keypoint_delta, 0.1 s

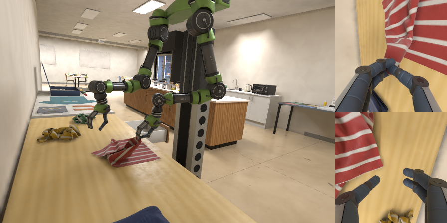R -393 343 1027, -20 93 -32, -60 -37 -71, 45, tips 0 -31 145, 12 31 146, -12 31 147. L -131 365 971, -59 72 -37, 61 69 39, 0, tips 0 0 143, 12 -1 145, -12 -5 148. Base. Camera 1309, 2 21 98, 100 -7 0

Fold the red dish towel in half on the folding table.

R502498492501504515511504496t500498500i500499500m500500500 L500500500500500500500500500t500477484i500517490m500524486 B500500500
